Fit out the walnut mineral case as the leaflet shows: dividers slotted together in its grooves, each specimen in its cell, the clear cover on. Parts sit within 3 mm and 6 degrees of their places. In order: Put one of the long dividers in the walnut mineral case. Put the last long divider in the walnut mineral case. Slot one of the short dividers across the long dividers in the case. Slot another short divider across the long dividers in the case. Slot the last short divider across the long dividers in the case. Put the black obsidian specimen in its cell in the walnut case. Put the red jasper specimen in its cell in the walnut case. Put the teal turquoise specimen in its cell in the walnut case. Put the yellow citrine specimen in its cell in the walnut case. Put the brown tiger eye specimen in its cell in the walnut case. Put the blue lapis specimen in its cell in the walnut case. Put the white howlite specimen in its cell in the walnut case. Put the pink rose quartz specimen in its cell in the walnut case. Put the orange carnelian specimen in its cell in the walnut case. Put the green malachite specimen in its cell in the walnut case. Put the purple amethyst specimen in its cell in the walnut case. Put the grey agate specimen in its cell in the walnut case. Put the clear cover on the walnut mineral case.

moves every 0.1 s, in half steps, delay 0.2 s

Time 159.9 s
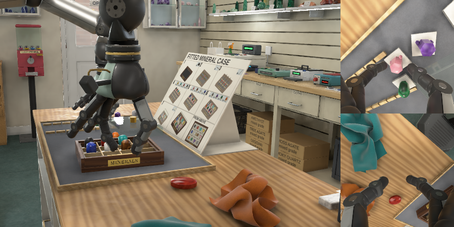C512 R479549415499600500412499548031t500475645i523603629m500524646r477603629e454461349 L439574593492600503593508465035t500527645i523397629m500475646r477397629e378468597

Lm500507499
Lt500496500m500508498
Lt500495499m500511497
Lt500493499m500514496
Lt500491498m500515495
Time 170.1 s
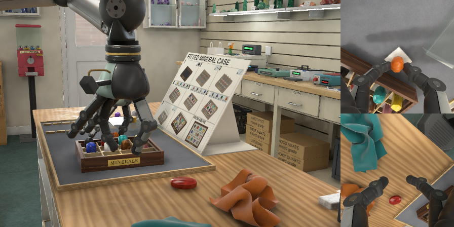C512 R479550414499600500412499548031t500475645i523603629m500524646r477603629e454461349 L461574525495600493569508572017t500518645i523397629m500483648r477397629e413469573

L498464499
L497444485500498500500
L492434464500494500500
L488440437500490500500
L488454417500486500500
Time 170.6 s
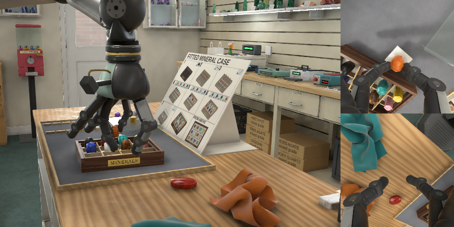C512 R479549415499600500412499548031t500475645i523603629m500524646r477603629e454461349 L460565523495600493568509573016t500517645i523397629m500483648r477397629e412463573

L487474409500486500500e531492456
L486490406500486500500e535498451
L483498407499484502500e537506445
L483500407499484502500
L484500412500486500500
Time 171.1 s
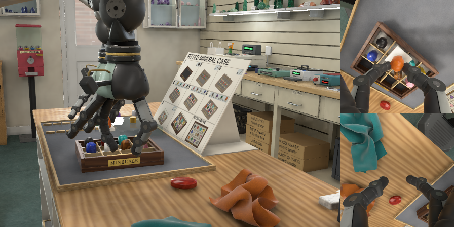C512 R479550414499600500412499548031t500475645i523603629m500524646r477603629e454461349 L457557499496600493558508581016t500517645i523397629m500483648r477397629e420461560

L487504419498488499500
L489516441498492499500
L492526464498494499500
L495528486
L496522499
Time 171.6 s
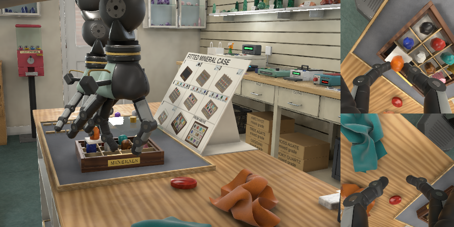C512 R479549414499600500412499548031t500475645i523603629m500524646r477603629e454461350 L454560478496600492548509587016t500517645i523397629m500483648r477397629e427466548

L496512502
hold
hold
hold
L500498500500516500500
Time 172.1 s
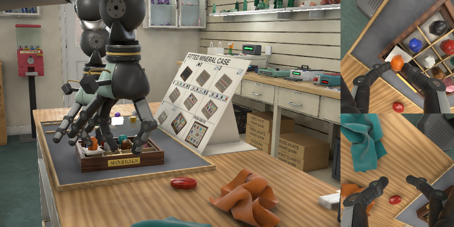C512 R479549414499600500412499548031t500475645i523603629m500524646r477603629e454461350 L454564477497600491547509588015t500516644i523397629m500483648r477397629e428468548

L500498500500530500500
L500496500500528500500
L498498499500520500500
L498502499500510500500
L497506500e502498494
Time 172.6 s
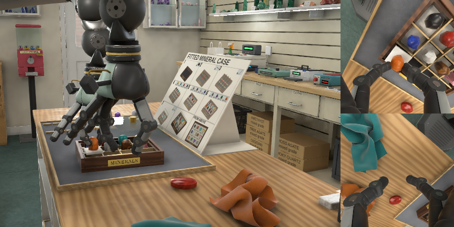C512 R479550414499600500412499548031t500475645i523603629m500524646r477603629e454461350 L454564476495600492562509578015t500516644i523397629m500483648r477397629e428467546

L496510502
L496514502
L497518500
L497518500
L499516502
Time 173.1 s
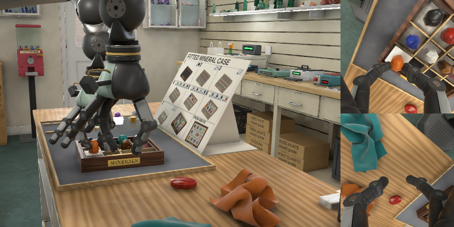C512 R479549414499600500412499548031t500475645i523603629m500524646r477603629e454461350 L454567476495600492564509576015t500516644i523397629m500483648r477397629e429468545

L499514502
hold
hold
hold
Lt500502500m500503499
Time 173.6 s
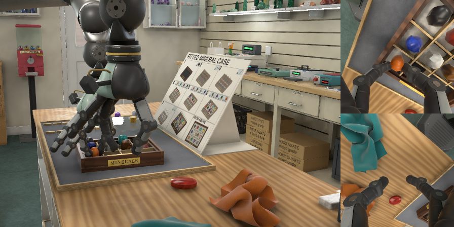C512 R479549414499600500412499548031t500475645i523603629m500524646r477603629e454461350 L454571476495600492564509576015t500516644i523397629m500483648r477397629e429470545

Lt500501500m500501500
Lm500500499
Lm500500499
Lm500499500
L497496500t500501500
L497482500t500503500m500498500
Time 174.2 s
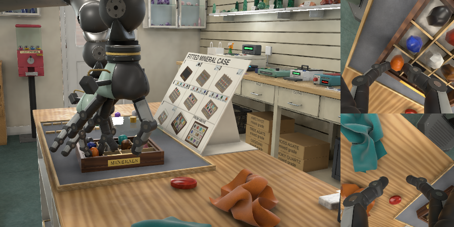C512 R479549414499600500412499548031t500475645i523603629m500524646r477603629e454461350 L454571476495600492564509576018t500517644i523397629m500481647r477397629e429470545

L498468506t500508500m500494499
L495460524500498500500m500495499
L489460544500496500500t500505500
L484472573500494500500m500499500
L481490597500492500500
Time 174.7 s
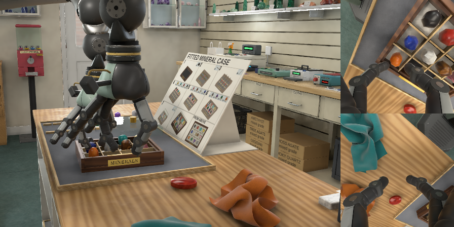C512 R479550414499600500412499548031t500475645i523603629m500524646r477603629e454461350 L454564479495600492563509577029t500524644i523397629m500476647r477397629e426465550

L478498604500492500500e452492579
L478500604500490500500e447492575
L479498603502490501500e445496571
L479498603500490503500e442496566
L479498603500492500500
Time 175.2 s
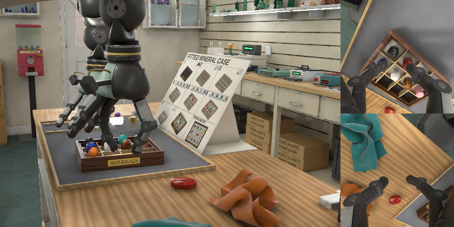C512 R479549415499600500412499548031t500475645i523603629m500524646r477603629e454461349 L449562506496600492557509582031t500525644i523397629m500476647r477397629e412463572

L479498603500492500500
L478500607500490500500
L480500605500490500500
L481502604502490501500
L481504604502490501500e440502535
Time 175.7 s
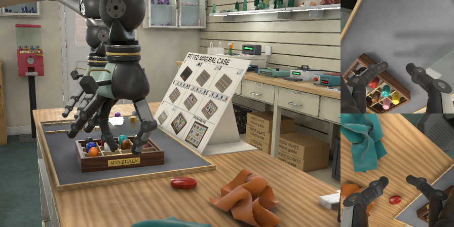C512 R479549415499600500412499548031t500475645i523603629m500524646r477603629e454461349 L444562538496600491549509587031t500525644i523397629m500476647r477397629e393464589

L481506604501492498500e442502529
L481506604501492498500
L480506601500490500500
L482506592502492501500
L486504567503494500500
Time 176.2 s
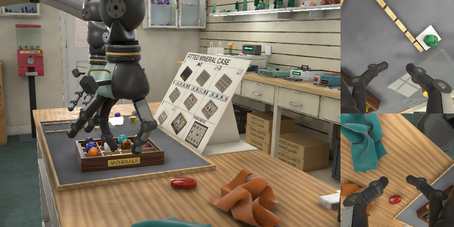C512 R479549415499600500412499548031t500475645i523603629m500524646r477603629e454461349 L439563567497600491541509591031t500525644i523397629m500476647r477397629e376466597

L491502541
L495500519
L499498504500498500500
L498498499
hold
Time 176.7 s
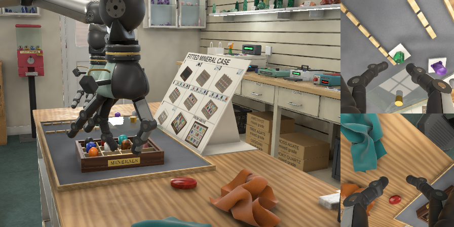C512 R479549415499600500412499548031t500475645i523603629m500524646r477603629e454461349 L438564578497600492538509592031t500525644i523397629m500476647r477397629e371467599

hold
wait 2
L500500497
hold
L498498499
hold
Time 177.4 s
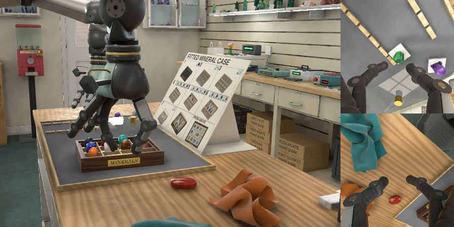C512 R479549415499600500412499548031t500475645i523603629m500524646r477603629e454461349 L438564578497600492538509592031t500525644i523397629m500476647r477397629e372467599

hold
L498512499t500503501m500498500
L498526499
L497534500e511510499
L497534500t500501500e512506497
L497528498e512510497
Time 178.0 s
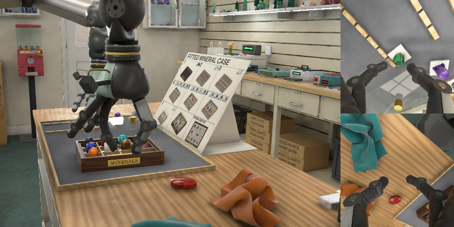C512 R479549415499600500412499548031t500475645i523603629m500524646r477603629e454461349 L438569578497600492537509592035t500527645i523397629m500474647r477397629e373469599

L497518498
L498508499
hold
hold
Lt500491500m500508500
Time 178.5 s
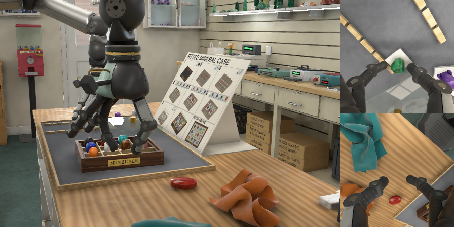C512 R479549415499600500412499548031t500475645i523603629m500524646r477603629e454461349 L438574578497600492538509592035t500527645i523397629m500474647r477397629e374470599

Lm500511500
Lt500492500m500511500
hold
Lt500494499m500510498
Lt500492498m500514496
Lt500490498m500516495
Lt500488497m500517494
Lt500486496m500518493
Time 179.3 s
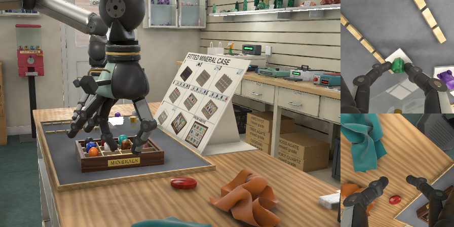C512 R479549415499600500412499548031t500475645i523603629m500524646r477603629e454461349 L438574578497600492538509592019t500519646i523397629m500483648r477397629e374470599

Lt500485494
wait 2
L498484499
L498466496
L503444480
L508434460
